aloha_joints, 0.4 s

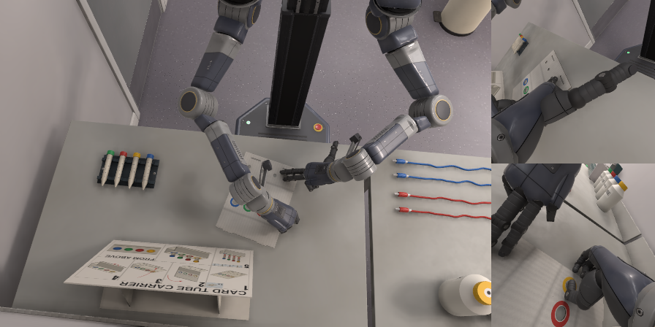R joints 19 62 -67 54 82 -65 -51, 593 -38 -3, 0 0 -100, 27 96 0, 7, tips 17 30 107, 18 61 108, 7 43 67, -10 40 60, -21 40 54. L joints 32 62 -80 81 84 -80 -62, 461 70 3, 6 15 -99, 26 95 16, 66, tips 123 -19 41, 21 -42 64, 4 -159 95, -16 -143 100, -17 -40 55. Torso joints 568. Base. Camera 913 -134 1156, -40 -2 -92, -8 100 1
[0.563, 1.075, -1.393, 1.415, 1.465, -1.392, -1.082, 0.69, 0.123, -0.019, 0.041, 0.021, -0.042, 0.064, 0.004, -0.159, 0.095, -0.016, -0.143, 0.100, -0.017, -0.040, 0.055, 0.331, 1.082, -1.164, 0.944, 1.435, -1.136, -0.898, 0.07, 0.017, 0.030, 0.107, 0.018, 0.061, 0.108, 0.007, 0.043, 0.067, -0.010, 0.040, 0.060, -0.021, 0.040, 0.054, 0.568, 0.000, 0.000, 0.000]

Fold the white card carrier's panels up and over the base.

[0.535, 1.088, -1.413, 1.401, 1.441, -1.404, -1.054, 0.53, 0.123, -0.019, 0.041, 0.021, -0.042, 0.063, 0.005, -0.148, 0.107, -0.016, -0.139, 0.103, -0.017, -0.040, 0.054, 0.346, 1.082, -1.173, 0.984, 1.410, -1.125, -0.877, 0.00, 0.019, 0.038, 0.102, 0.020, 0.049, 0.102, 0.007, 0.044, 0.065, -0.010, 0.042, 0.057, -0.022, 0.041, 0.051, 0.567, 0.000, 0.000, 0.000]
